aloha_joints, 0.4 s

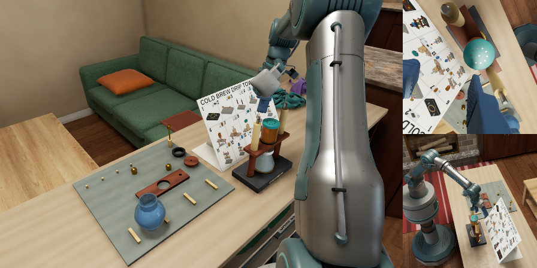R joints 35 37 78 8 66 -92, 568 -334 282, 6 12 -99, -80 59 2, 74. Torso joints 229. Base. Camera -33 223 713, 73 -39 -56, -47 -88 0
[0.607, 0.649, 1.361, 0.141, 1.150, -1.600, 0.83, 0.229, 0.000, 0.000, 0.000]

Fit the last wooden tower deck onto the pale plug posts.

[0.434, 0.645, 1.518, 0.099, 1.026, -1.693, 0.83, 0.229, 0.000, 0.000, 0.000]
